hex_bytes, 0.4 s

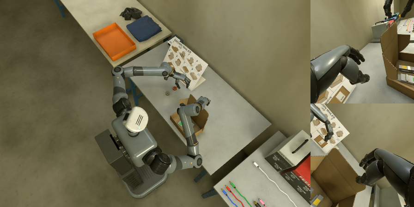R 286 1291 666, 24 96 12, 59 -25 77, 34, tips 17 22 124, 26 72 125, 6 72 125, -15 72 121. L 180 1393 891, 24 91 -35, -96 26 1, 46, tips 17 -16 123, 26 -78 125, 6 -78 124, -15 -78 121. Base. Camera 2438, -3 88 47, 100 3 0

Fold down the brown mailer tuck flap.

90A8CF93882885DB98A6D80080080080080080080080080080080080077F7EB7F181E88474486A800800800800800800800800800800800800800800800
